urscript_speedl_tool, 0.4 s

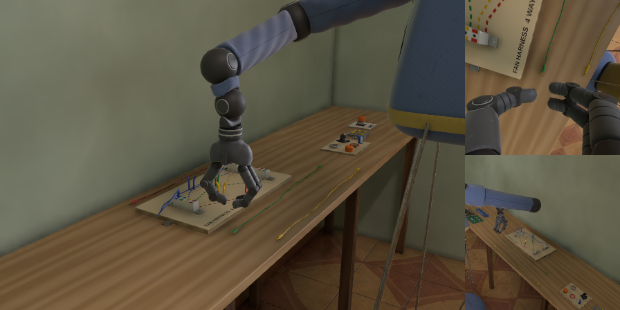R -7 507 1160, 0 100 0, 95 0 -31, 18, tips 0 -21 159, 15 19 160, -15 20 160. Base. Camera 604, 0 31 95, 100 0 0

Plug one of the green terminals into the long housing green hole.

speedl(in_tool([0.082, 0.011, 0.143, 0.20, 0.06, 0.11]), a=5)
rq_move(224)
set_thumb([0.000, 0.000, 0.000])
set_index([0.000, 0.000, 0.000])
set_middle([0.000, 0.000, 0.000])
set_base([0.000, 0.000, 0.000])
